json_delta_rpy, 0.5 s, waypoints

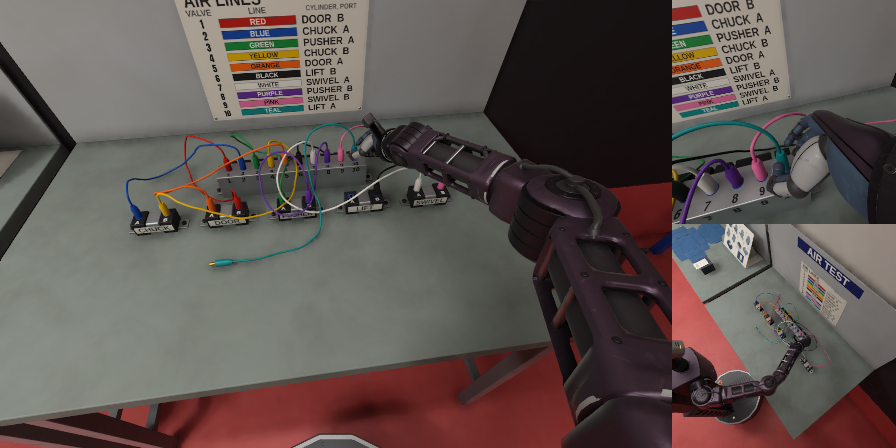R 726 -41 85, 26 69 -67, 93 -37 -2, 14, tips 14 21 90, 14 58 91, 6 36 62, -8 34 53, -18 33 49. Base. Head 0 50. Camera 129 -2 530, 64 0 -77, 0 -100 0

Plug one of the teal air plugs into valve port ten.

{"arm": {"position": {"x": 0.4, "y": -0.1, "z": 1.6}, "grip": 0.09, "thumb": {"thumb_x": -0.1, "thumb_y": 5.1, "thumb_z": -0.2}, "index": {"index_x": 0.0, "index_y": -5.0, "index_z": 0.0}, "middle": {"middle_x": 0.0, "middle_y": 0.0, "middle_z": 0.1}, "ring": {"ring_x": 0.0, "ring_y": 0.0, "ring_z": 1.7}, "little": {"little_x": 0.0, "little_y": 0.0, "little_z": 0.9}}, "base": {"forward": 0.0, "left": 0.1, "turn_left": 0.0}, "head": {"pan": 0.1, "tilt": 0.1}}
